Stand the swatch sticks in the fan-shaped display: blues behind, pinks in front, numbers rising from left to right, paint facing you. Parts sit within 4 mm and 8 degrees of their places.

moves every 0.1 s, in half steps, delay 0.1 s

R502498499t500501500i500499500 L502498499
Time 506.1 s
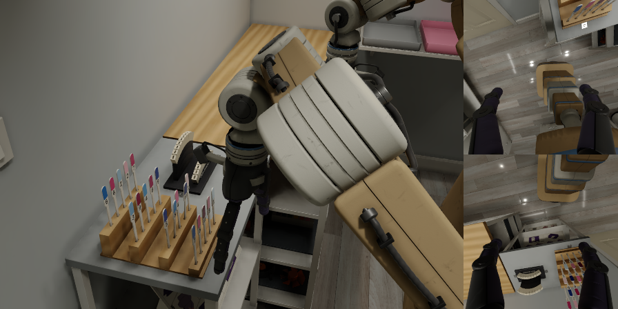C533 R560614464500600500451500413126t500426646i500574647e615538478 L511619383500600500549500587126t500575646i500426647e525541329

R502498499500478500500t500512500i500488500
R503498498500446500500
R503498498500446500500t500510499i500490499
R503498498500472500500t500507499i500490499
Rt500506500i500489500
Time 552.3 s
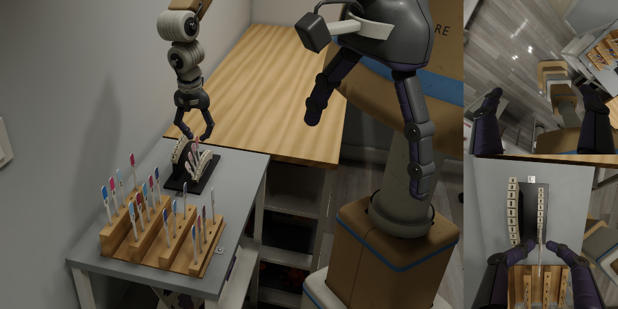C533 R484650512507599510596496473017t500482646i500517646e500541535 L537555346500600500450500587126t500575646i500426647e588483327

R507468450499500502500e482492478
R508482423e468496459
R510492402497500503500e459504443
R512500393495500504500
R515502396492500502500
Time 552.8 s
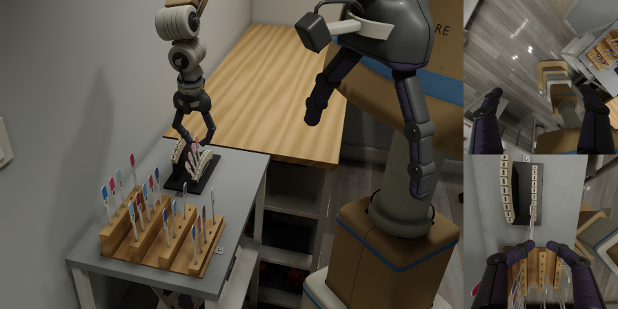C533 R485645494505600508596498473019t500482646i500517646e495539528 L537555346500600500450500587126t500575646i500426647e588483327

R516504394492500502500
R515504396493500504500
R515504396493500504500
R516504394493500504500
R515506396495500504500e484514411
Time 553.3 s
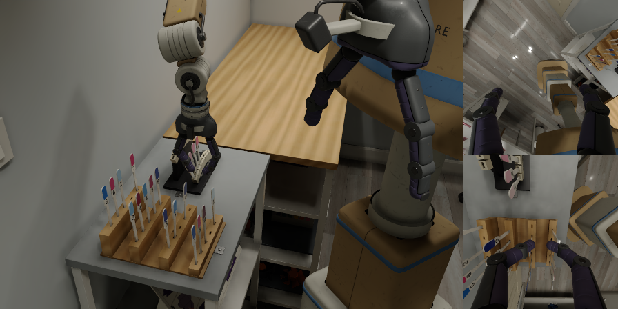C533 R488647463501600502596499473019t500482646i500517646e486545505 L537555346500600500451500587126t500575646i500426647e588483327

R513506397495500504500
R511508404495500504500
R511514412
R508524440
R506532467
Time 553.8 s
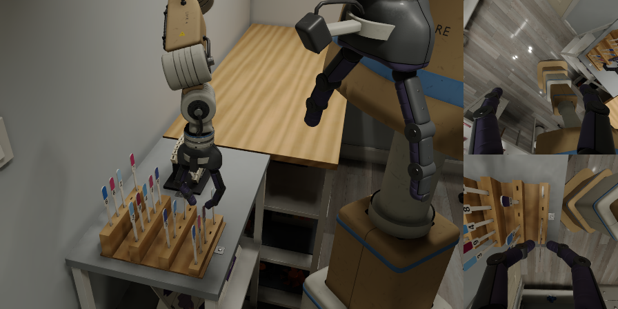C533 R491651440500600499596500473019t500482646i500517646e485549486 L537555346500600500450500587126t500575646i500426647e588483327

R505536488
R501530498
R502516501
hold
R502498501
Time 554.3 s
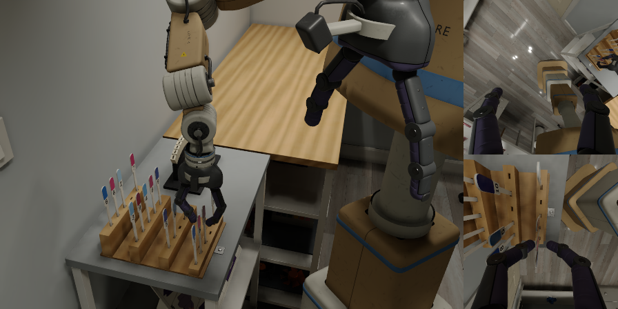C533 R491658437500600499596500473019t500482646i500517646e487555481 L537555346500600500450500587126t500575646i500426647e588483327

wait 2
R501496502
R498498501t500504500i500495500
R498498501
Rt500504500i500495500
R502496501t500504500i500495500
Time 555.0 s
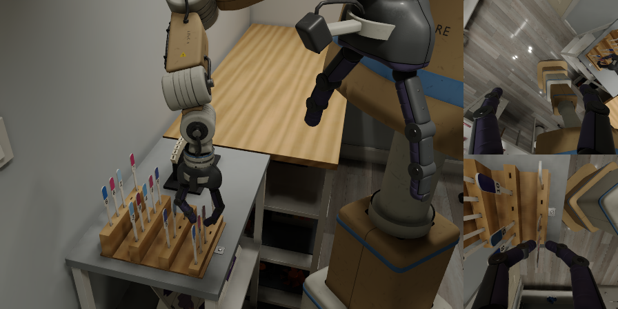C533 R490658437500600498596500473011t500486646i500514647e487555481 L537555346500600500450500587126t500575646i500426647e588483327

Rt500504500i500495500
Rt500504500i500495500
Rt500504500i500495500
Rt500504501i500495500
Rt500499500i500498499
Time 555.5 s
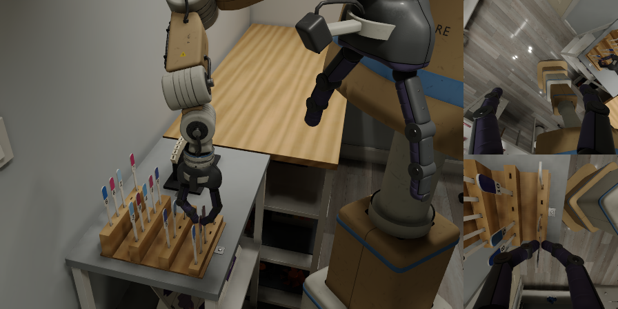C533 R490658437500600498596500473000t500491646i500508647e487555481 L537555346500600500450500587126t500575646i500426647e588483327

Rt500505497i500490495
Rt500512494i500482490
Rt500516492i500478488
R502494501i500479488
R502478501i500478488
R502462501
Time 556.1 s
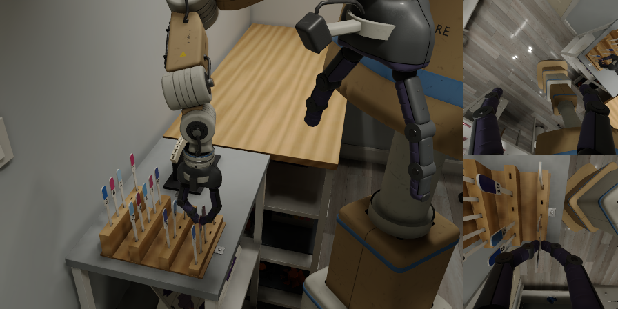C533 R490658437500600499596500473000t500493645i500506646e487554481 L537555346500600500450500587126t500575646i500426647e588483327

R499448504
R495444512
R487450535
R480462564e491464558
R483472588501500498500
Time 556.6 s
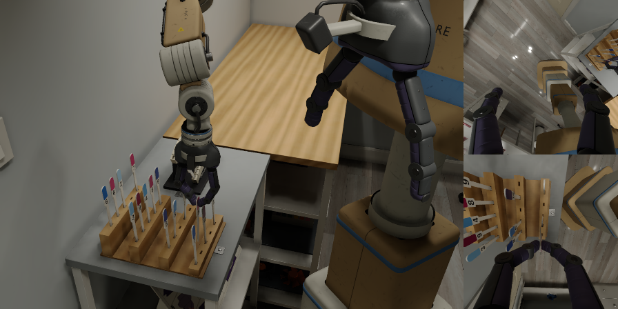C533 R488645442499600498596500473000t500493645i500505646e484545491 L537555346500600500450500587126t500575646i500426647e588483327

R488478601
R487482605503500497500
R481484605
R471484599503500497500
R464484597
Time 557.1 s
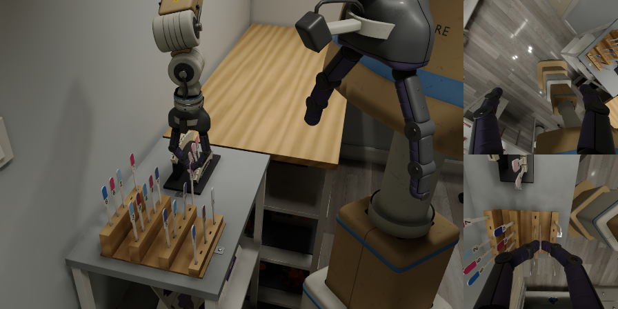C533 R483641467501600499596499473000t500493645i500505646e487541511 L537555346500600500450500587126t500575646i500426647e588483327

R463484599504500499500
R469486600504500499500
R487490603503500497500
R506494604
R518496605502500499500
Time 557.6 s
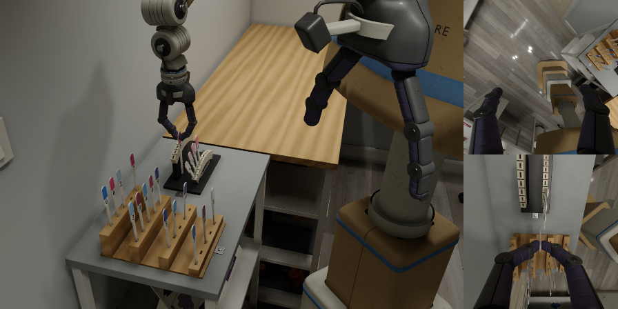C533 R475638497504600502596497473000t500493645i500505646e499537534 L537555346500600500450500587126t500575646i500426647e588483327

R524500601502500499500
R526506586
R524514566502500499500
R519520538
R512524515
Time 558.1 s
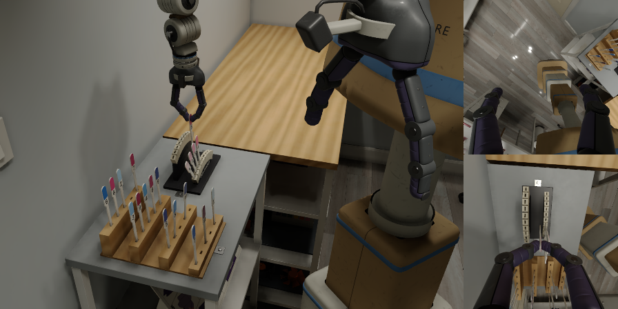C533 R481640520505600502596496473000t500493645i500505646e509536545 L537555346500600500450500587126t500575646i500426647e588483327

R507514502502500501500
hold
hold
R515498496499500502500
R526500491499500504500
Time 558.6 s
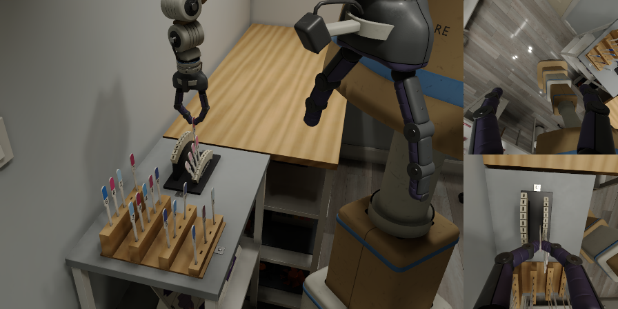C533 R482643520504600503596497473000t500493645i500505646e510537545 L537555346500600500451500587126t500575646i500426647e588483327

R526502491501500504500
R519502495501500504500
R512504497
R506504498
R502504499
